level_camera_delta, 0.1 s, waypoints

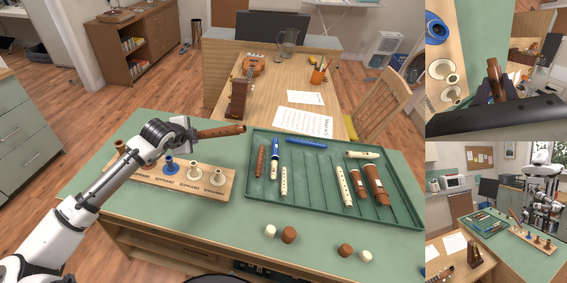R -65 478 531, 30 65 70, -10 -71 70, 28. Base. Camera 645, 0 69 73, 100 0 0

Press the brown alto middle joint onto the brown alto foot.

R473496499500491487473 B500500500
